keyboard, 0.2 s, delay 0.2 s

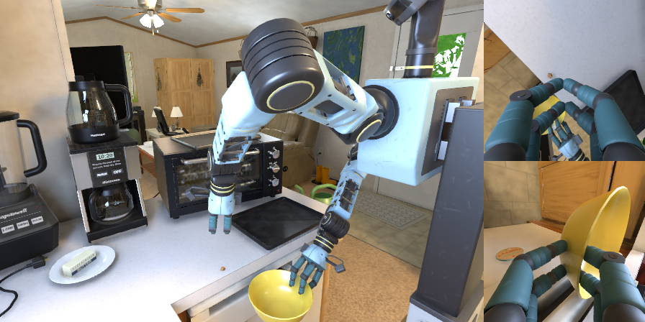R 161 603 664, -57 71 -42, -53 -71 -47, 0, tips 19 -3 128, 19 11 130, -19 10 129, -19 -3 126. L -65 390 653, -9 96 26, 2 -26 96, 0, tips 18 5 131, 19 -8 131, -19 -5 131, -19 7 131. Camera 1434, 0 29 96, 100 2 0

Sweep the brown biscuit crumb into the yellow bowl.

L> a2 f4 s3 k3 q7 j2
